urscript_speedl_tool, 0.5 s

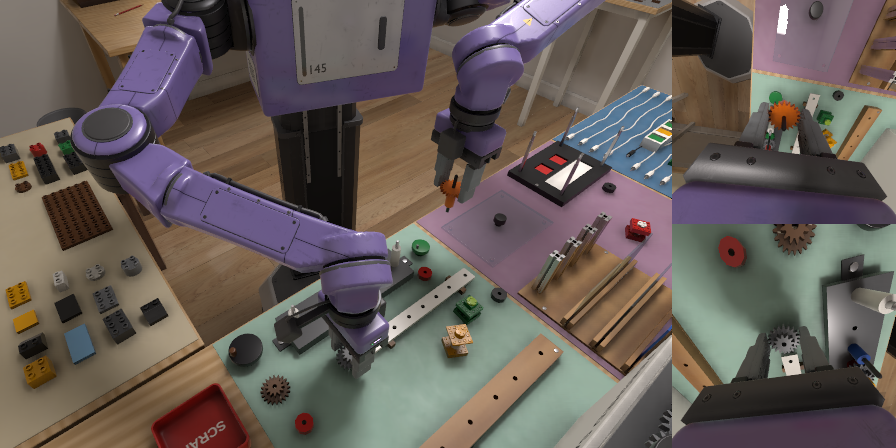R 21 568 294, 0 100 0, -58 0 81, 42. L 196 440 530, 0 100 0, 60 0 -80, 42. Base. Camera 1404, 0 71 71, 100 0 0

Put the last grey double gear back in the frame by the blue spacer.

speedl(in_tool([-0.012, 0.033, -0.116, 0.01, 0.00, -0.03]), a=5) # right
rq_move(167) # right
speedl(in_tool([0.000, 0.000, 0.000, 0.00, 0.00, 0.00]), a=5) # left
rq_move(167) # left
set_base([0.000, 0.000, 0.000])
